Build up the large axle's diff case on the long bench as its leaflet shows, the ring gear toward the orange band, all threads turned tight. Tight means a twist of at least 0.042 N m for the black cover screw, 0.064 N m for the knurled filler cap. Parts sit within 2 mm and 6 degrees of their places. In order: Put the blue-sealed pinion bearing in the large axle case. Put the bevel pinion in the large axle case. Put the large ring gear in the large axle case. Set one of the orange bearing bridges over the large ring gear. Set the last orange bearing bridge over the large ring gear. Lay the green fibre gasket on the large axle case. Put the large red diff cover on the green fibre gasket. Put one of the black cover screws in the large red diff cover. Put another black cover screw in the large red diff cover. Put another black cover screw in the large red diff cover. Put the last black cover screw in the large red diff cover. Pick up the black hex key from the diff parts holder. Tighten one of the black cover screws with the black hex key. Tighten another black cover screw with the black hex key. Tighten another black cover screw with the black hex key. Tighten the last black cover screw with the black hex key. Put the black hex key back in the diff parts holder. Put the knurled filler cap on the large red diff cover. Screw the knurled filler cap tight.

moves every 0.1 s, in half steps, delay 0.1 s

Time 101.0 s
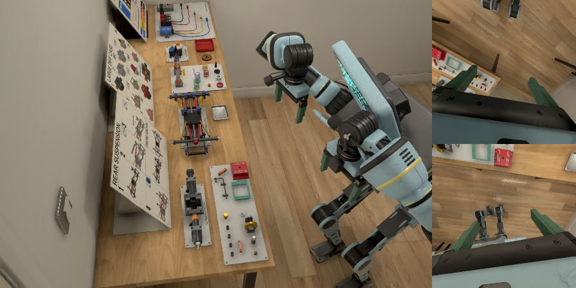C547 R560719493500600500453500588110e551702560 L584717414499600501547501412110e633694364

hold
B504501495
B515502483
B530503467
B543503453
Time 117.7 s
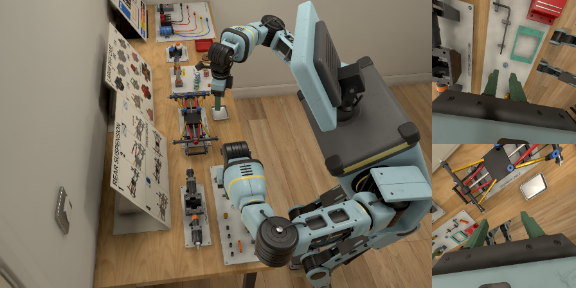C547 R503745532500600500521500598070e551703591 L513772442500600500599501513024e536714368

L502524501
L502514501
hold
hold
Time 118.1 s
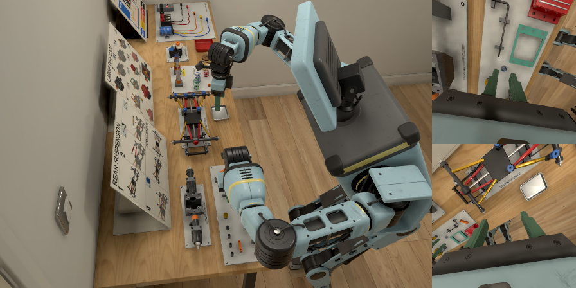C547 R503745532500600500521501598070e551703591 L514777442500600500599500513024e535718368

hold
L498510499
L498522499
L500532500
L500534500
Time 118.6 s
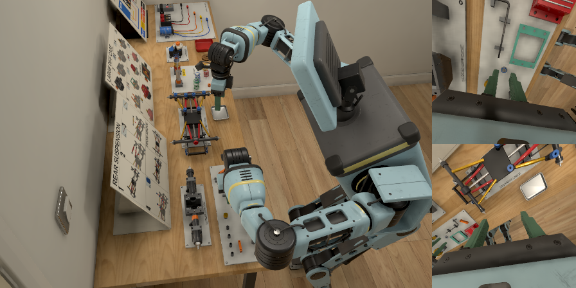C547 R503745532500600500521501598070e551703591 L514779442500600500599500513024e535719368

L500528500
L500518500
L500510500
hold
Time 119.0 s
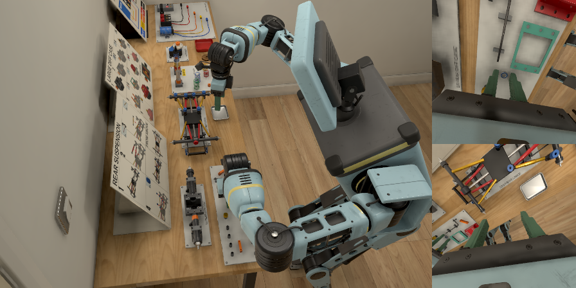C547 R503745532500600500521500598070e551703591 L514785442500600500599500513024e535722368

hold
hold
L500500500500500500487
hold
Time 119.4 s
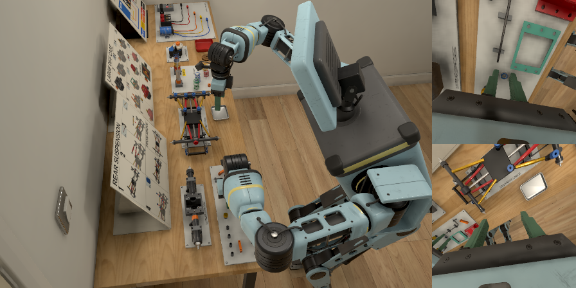C547 R503745532500600500521501598070e551703591 L514785442500600500599500513022e535723369

hold
hold
L500496500500500500495
L500488500500500500504
L496468499
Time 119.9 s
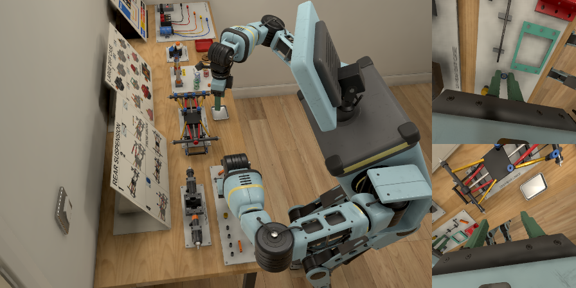C547 R503745532500600500521501598070e551703591 L514785442500600500599500513015e535723369

L491442496e500462500
L478430496
L464438492
L447456487
